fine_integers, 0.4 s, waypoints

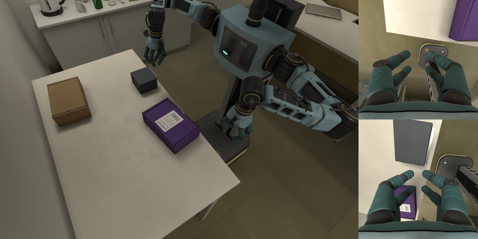R 407 -252 987, 14 2 -99, -99 -8 -14, 15, tips 19 -16 131, 19 16 131, -19 15 131, -19 -15 131. L 384 279 987, 0 -1 -100, 8 -100 1, 30, tips 19 24 131, 19 -23 131, -19 -23 131, -19 24 131. Base. Camera 810 479 1618, -37 -46 -80, -81 59 3
40697,-25202,98668,-22300,20559,-1378,1506,1873,-1562,13118,1857,1564,13138,-1857,1463,13058,-1857,-1509,13129,38400,27906,98698,31318,1260,70,3022,1889,2358,13103,1857,-2285,13121,-1857,-2286,13105,-1857,2362,13093,0,0,0

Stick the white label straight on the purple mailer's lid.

40764,-25243,98621,-22301,20565,-1372,1472,1873,-1558,13120,1857,1550,13089,-1857,1491,13067,-1857,-1503,13134,38113,28799,98636,31386,1260,-45,3026,1875,2333,13187,1857,-2251,13126,-1857,-2258,13100,-1857,2305,13122,-17,-20,-1
